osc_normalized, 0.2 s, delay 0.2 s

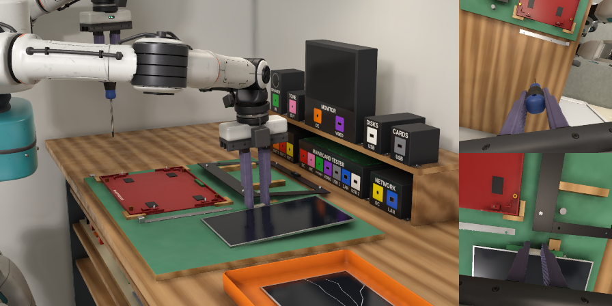R 556 -177 33, 5 1 -100, 100 8 5, 23. L 339 357 224, 0 0 -100, -88 -47 0, 31. Base. Camera 112 -1463 489, 28 93 -25, 96 -29 -2

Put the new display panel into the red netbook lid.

[-0.004, 0.005, 0.082, 0.000, 0.000, 0.000, 0.99, 0.000, 0.000, 0.000, 0.000, 0.000, 0.000, 0.99, 0.000, 0.000, 0.000]
